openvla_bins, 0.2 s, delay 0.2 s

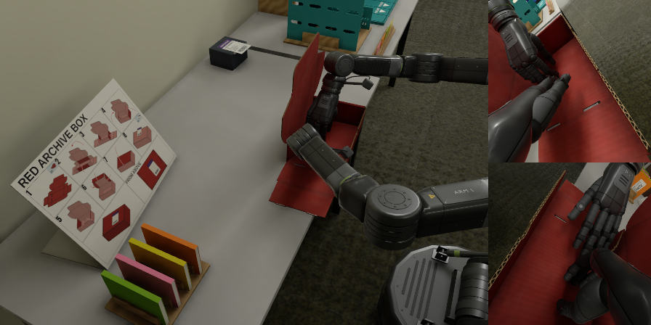R 260 -94 1308, 11 63 77, -54 69 -48, 30, tips 15 24 125, 21 69 125, 4 70 126, -12 70 122, -27 72 110. L 202 24 1194, 3 72 69, -31 67 -68, 30, tips 56 -104 75, 26 -143 96, 5 -154 102, -18 -145 97, -40 -122 85. Base. Camera 1647, -3 -72 -69

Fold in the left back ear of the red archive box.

128 128 128 128 128 128 95 128 128 128 128 129 128 128 128 128 128 128 128 128 128 128 128 129 128 128 128 128 80 128 128 128 128 128 128 128 128 128 128 128 128 128 128 128 128 128 128
